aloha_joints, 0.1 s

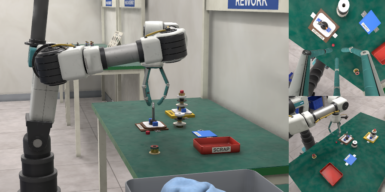R joints 107 17 -88 94 -80 94 -23, 475 69 138, 0 0 -100, 18 -98 0, 36, tips 0 -24 199, 21 12 199, -21 12 199. Torso joints 249. Camera -47 -1779 533, 25 95 -19, 97 -26 0
[1.875, 0.290, -1.542, 1.643, -1.400, 1.643, -0.393, 0.20, 0.000, -0.024, 0.199, 0.021, 0.012, 0.199, -0.021, 0.012, 0.199, 0.249]

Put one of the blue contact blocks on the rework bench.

[1.901, 0.068, -1.541, 1.383, -1.391, 1.647, -0.316, 0.20, 0.000, -0.024, 0.199, 0.021, 0.013, 0.199, -0.020, 0.011, 0.199, 0.250]
